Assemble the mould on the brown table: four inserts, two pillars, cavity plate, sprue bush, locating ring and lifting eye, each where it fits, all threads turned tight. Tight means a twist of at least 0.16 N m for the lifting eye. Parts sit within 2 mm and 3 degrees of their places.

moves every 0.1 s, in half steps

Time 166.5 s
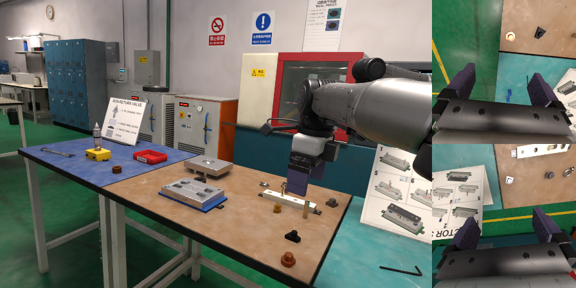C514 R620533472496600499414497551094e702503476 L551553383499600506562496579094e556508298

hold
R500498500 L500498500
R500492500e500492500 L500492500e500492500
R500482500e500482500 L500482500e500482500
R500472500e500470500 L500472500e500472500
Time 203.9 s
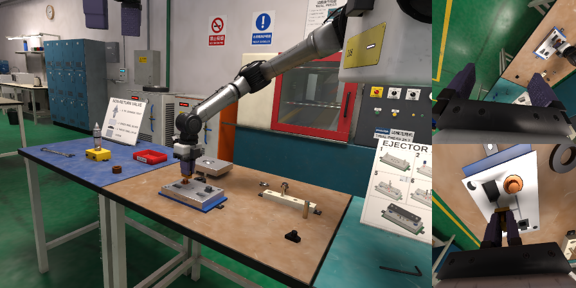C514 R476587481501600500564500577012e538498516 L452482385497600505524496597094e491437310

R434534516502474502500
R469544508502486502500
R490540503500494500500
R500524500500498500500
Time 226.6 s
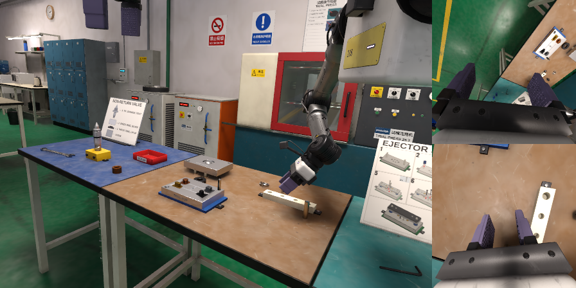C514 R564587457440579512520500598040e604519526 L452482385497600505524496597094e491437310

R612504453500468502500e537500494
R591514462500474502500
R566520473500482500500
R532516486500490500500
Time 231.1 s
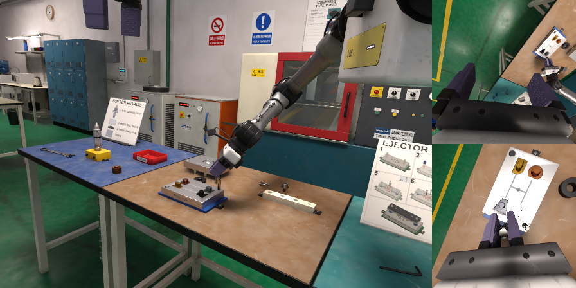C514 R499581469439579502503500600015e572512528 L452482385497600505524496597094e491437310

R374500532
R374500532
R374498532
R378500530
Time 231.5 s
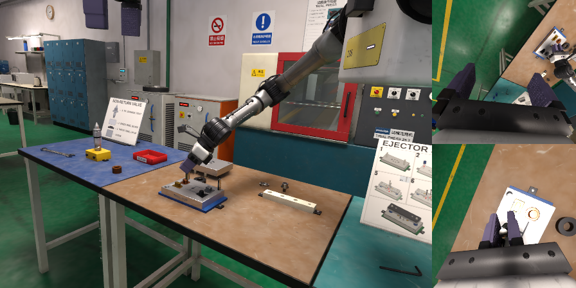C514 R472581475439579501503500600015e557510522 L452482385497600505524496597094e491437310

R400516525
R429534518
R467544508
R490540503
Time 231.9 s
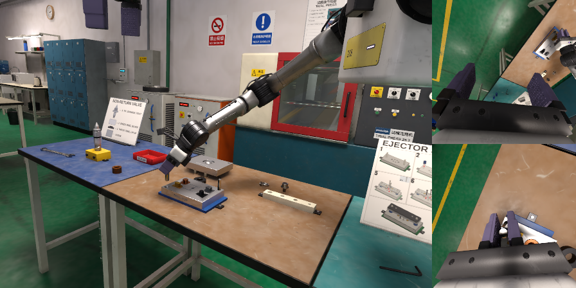C514 R456586479439579501503500600015e547511514 L452482385497600505524496597094e491437310

R502526500
hold
hold
hold
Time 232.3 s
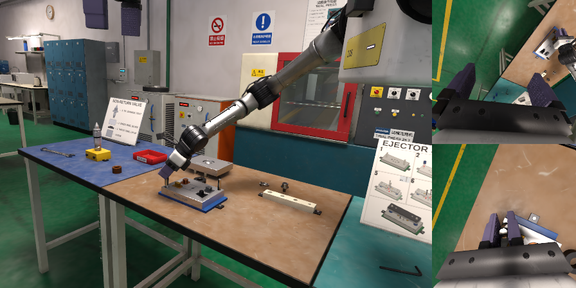C514 R456589479439579502503500600015e547513513 L452482385497600505524496597094e491437310

R502502500
R502506500
R502510500
R502512498
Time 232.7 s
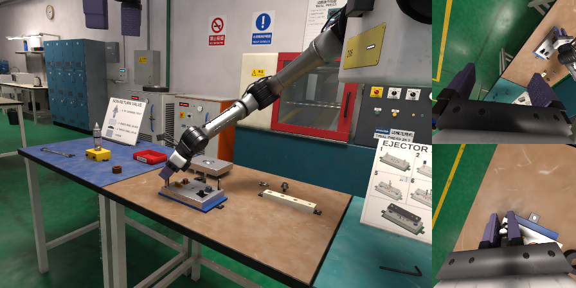C514 R456591479439579502503500600015e547513512 L452482385497600505524496597094e491437310

R502512498
R500512500
R500512500
R502514500
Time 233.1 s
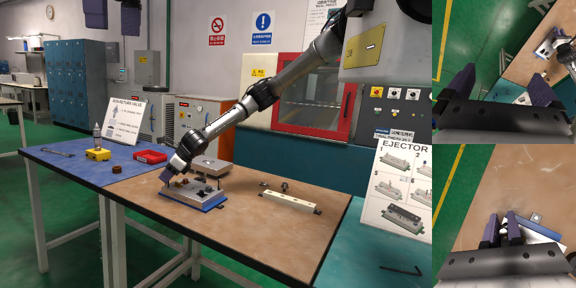C514 R456593479439579501503500600015e547514511 L451482385497600505524496597094e491437310

R502512500
R502512502
R502512502500502498500
R502510502
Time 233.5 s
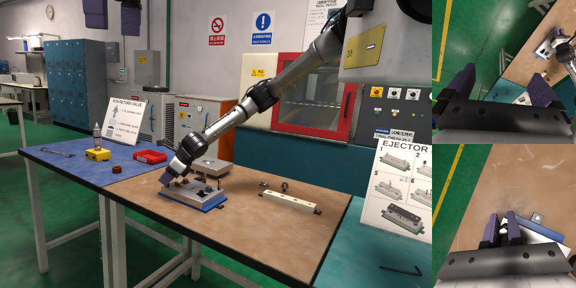C514 R456596479439579502504500600015e546516510 L451482385497600505524496597094e491437310

R502508500
hold
hold
R502504500500500500513
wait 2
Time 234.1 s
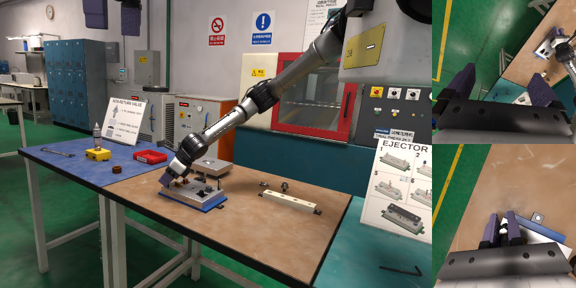C514 R456596479439579502504500600015e546516509 L451482385497600505524496597094e491437310

hold
hold
hold
R498496500
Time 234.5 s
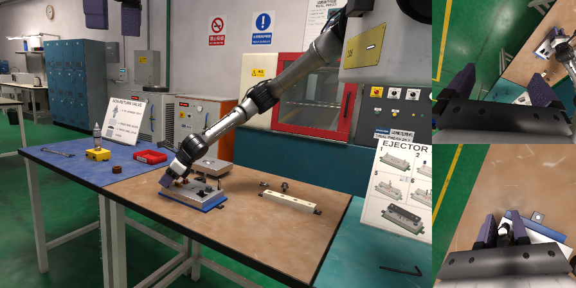C514 R456597479439579502504500600028e546516509 L452482385497600505524496597094e491437310

R500482500
R502464502
R503444508500502500500
R508434519500504500485
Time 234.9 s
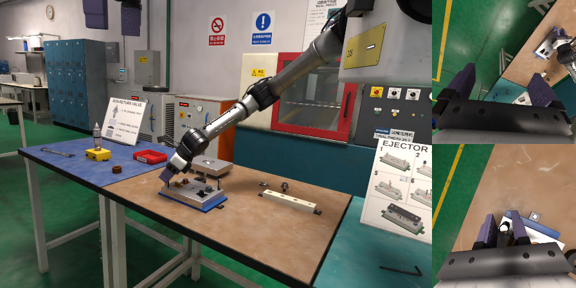C514 R457590479439579502504500600028e547513513 L452482385497600505524496597094e491437310

R523442543500512498500
R540460571500520498500
R554478593500528498500
R559492601498530498500
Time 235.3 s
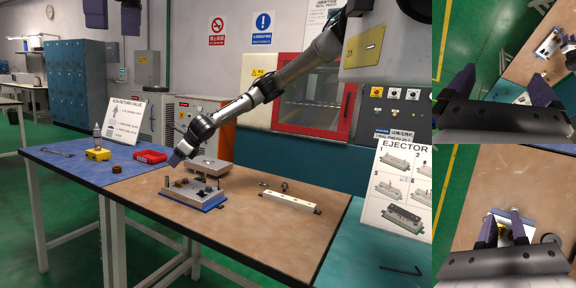C514 R464581492440580510517500599021e555507523 L452482385497600505524496597094e491437310

R560500604498532496500
R560500606498532498500
R560500606500530498500
R560502604500530498500
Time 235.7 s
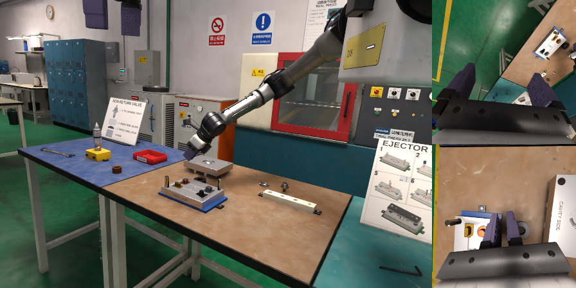C514 R477581514446581522538501592013e567503532 L452482385497600505524496597094e491437310

R560500604498532496500
R560500604498532496500
R560500606500532498500
R561502602500530498500
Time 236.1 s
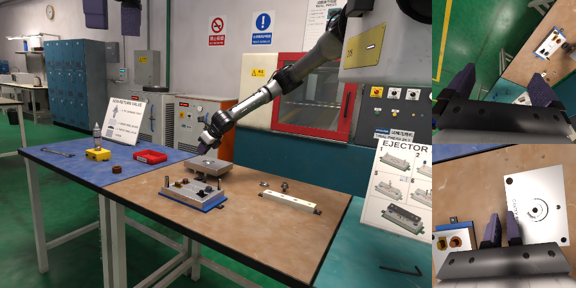C514 R489581536454582533558500581013e576498537 L452482385497600505524496597094e491437310

R549516582498524498500
R534528558498518498500
R519526530
hold
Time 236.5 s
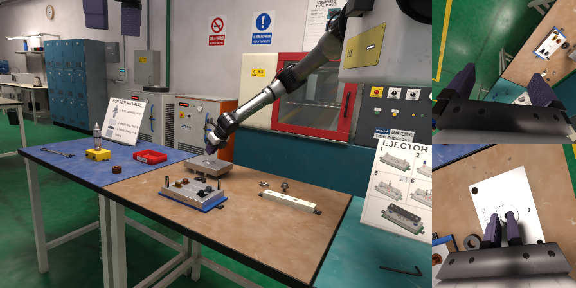C514 R497585549459583538568500573013e580497538 L452482385497600505524496597094e491437310

R502502502
hold
hold
hold
R500508502491502489500
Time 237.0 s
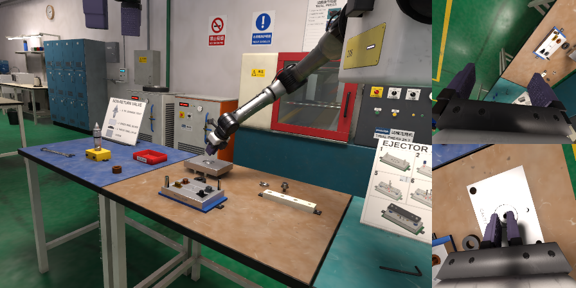C514 R497585549459583538568500573013e580497538 L452482385497600505524496597094e491437310

R498516502480502478500
R496518502471502468500
R498522502466500464500
R498524502464500464500
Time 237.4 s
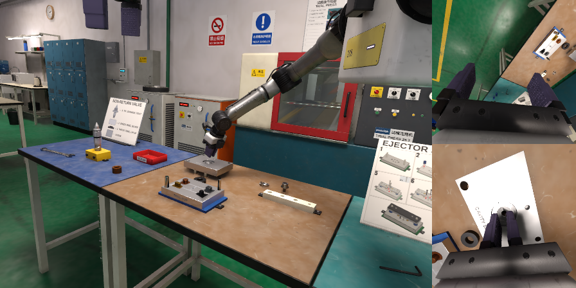C514 R497589549478595523569499572013e573497537 L452482385497600505524496597094e491437310

R498526500464500464500
R498528496469500470500
R498530496478500479500
R500528498
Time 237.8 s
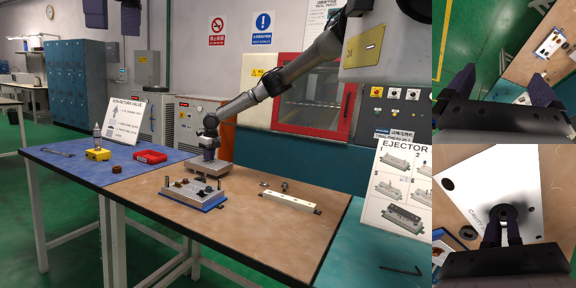C514 R496595549498600502569500572013e562502530 L451482385497600505524496597094e491437310

R500522500498500496523
R502514502
R500508500500500500500
hold
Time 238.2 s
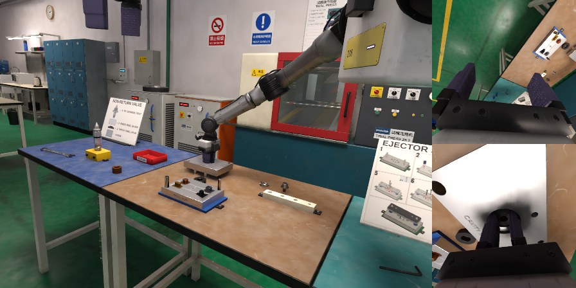C514 R496598549500600500569499572021e559505527 L452482385497600505524496597094e491437310

hold
hold
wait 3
R500484500
R500466500
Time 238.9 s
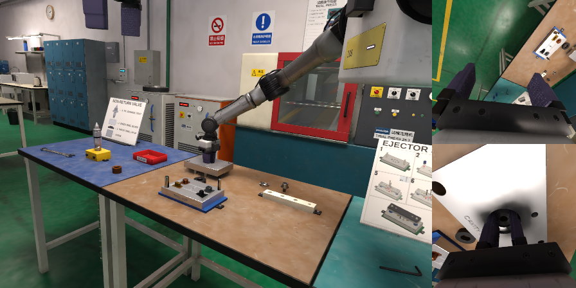C514 R497598548501600500569499572022e560505527 L452482384497600505524496597094e491437310

R498444504
R491426507
R488418501e522448535
R488420482
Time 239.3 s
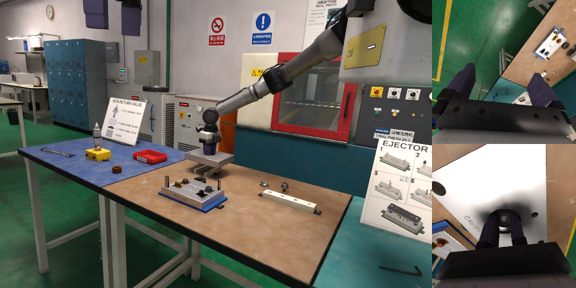C514 R497586547500600501569499572022e564498533 L452482385497600505524496597094e491437310

R487434458
R484450434
R480468415
R476480409
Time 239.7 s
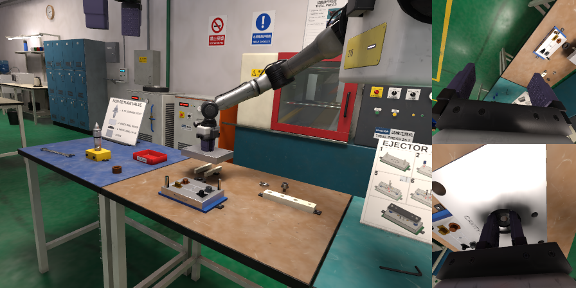C514 R494580533500600501569499572022e566494536 L452482384497600505524496597094e491437310

R479486407
R479486407
R479488405e473504487
R479488407
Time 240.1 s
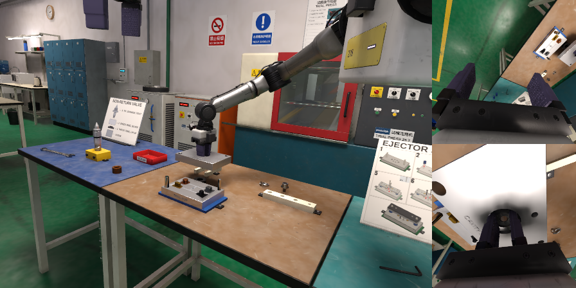C514 R491580513500600501569499572022e561496533 L452482384497600505524496597094e491437310

R479486405
R479486407
R481486405500500500500
R481488405
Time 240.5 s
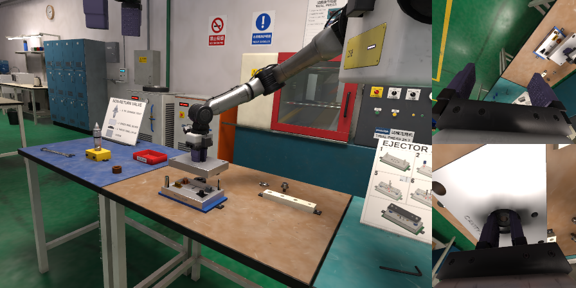C514 R487580493500600501570499572022e555500527 L452482385497600505524496597094e491437310

R481488407
R482490415
R486494446
R492498479
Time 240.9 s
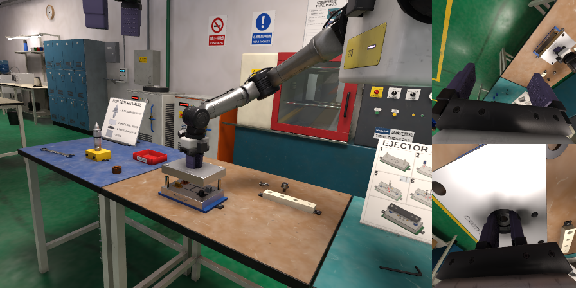C514 R484581478500600501569499572022e548504520 L452482384497600505524496597094e491437310

hold
R499490506
hold
R496488500
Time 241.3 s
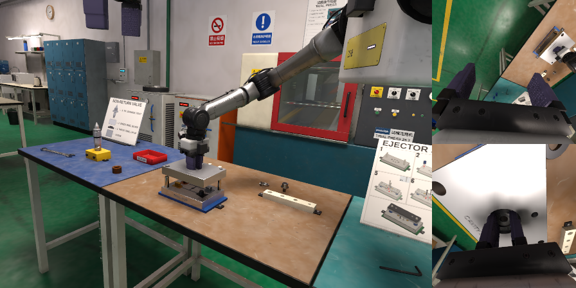C514 R485581478500600501569499572022e548505520 L452482385497600505524496597094e491437310

hold
hold
R496490504
R494494503
R494498501
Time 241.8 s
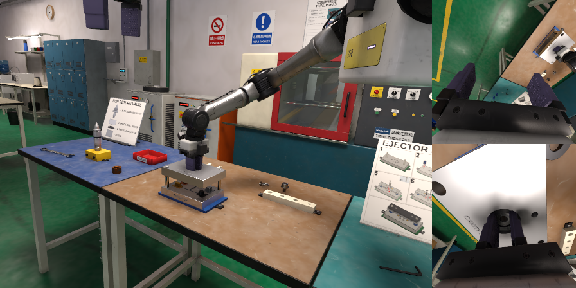C514 R484582479500600501569499572022e547505520 L452482385497600505524496597094e491437310

R496500502498500500500
R496500502
R496498504
R496498502
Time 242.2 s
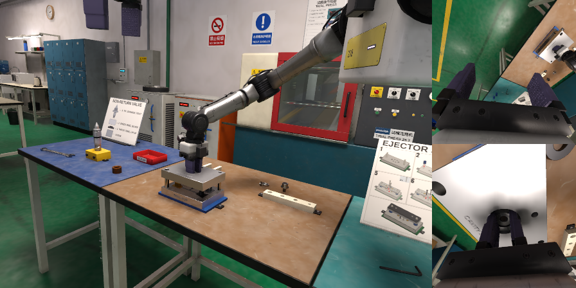C514 R484585479500600500569500572022e547506519 L452482385497600505524496597094e491437310

R498498502
R498500502
R498500502
R496500502
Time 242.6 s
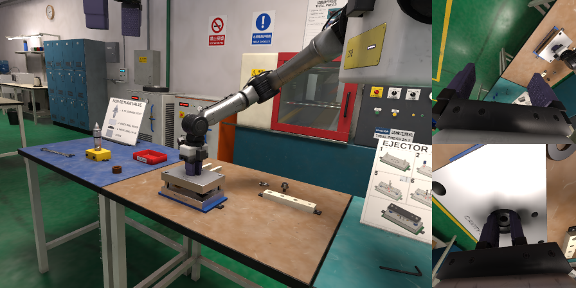C514 R484588479500600500569500572022e547507518 L452482385497600505524496597094e491437310

R496498502
R498498502
R498498502
R498500502
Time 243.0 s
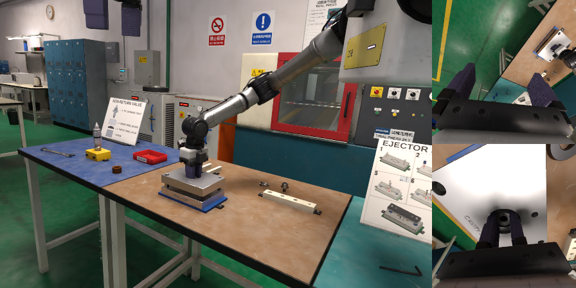C514 R484590479500600500569500572022e547508517 L452482385497600505524496597094e491437310

R496500502
R496498502
R496498502
R498498502
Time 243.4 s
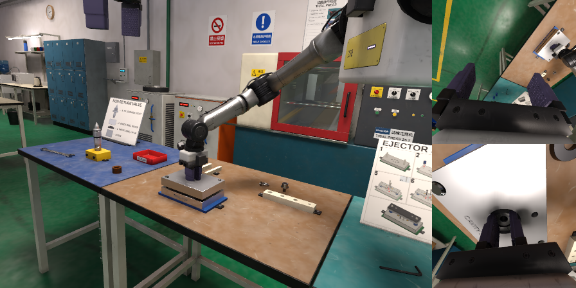C514 R484593479500600500569500572022e547510516 L452482385497600505524496597094e491437310

R498500502
R498500502
R498498502
R498498502
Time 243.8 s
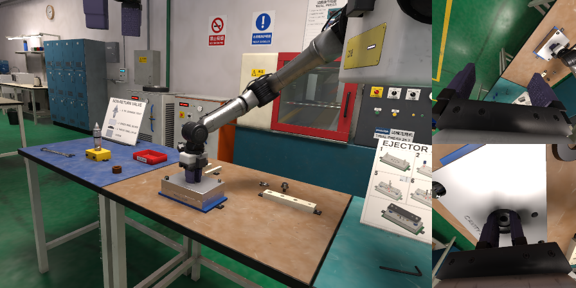C514 R484594479500600500569500572022e547511515 L452482385497600505524496597094e491437310

R500502502
R500504502
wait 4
R500504502502502500492
hold
R500504502500500500491
